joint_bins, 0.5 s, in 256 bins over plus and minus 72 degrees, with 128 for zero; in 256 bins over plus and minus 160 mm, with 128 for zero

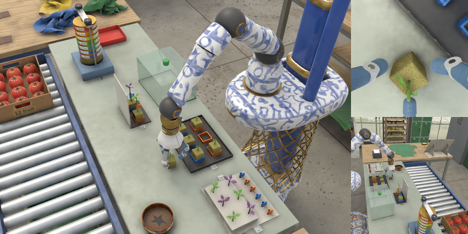R joints -17 44 -4 97 4 39 -94, 539 118 44, 1 0 -100, -25 97 0, 58, tips 0 -37 146, 32 18 147, -32 19 146. Torso joints 544. Base. Camera 909 907 1105, -32 -64 -70, -90 44 0

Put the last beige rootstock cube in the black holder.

128 130 128 128 128 127 128 81 128 131 128 124 126 127 131 126 128 128 128 128 128
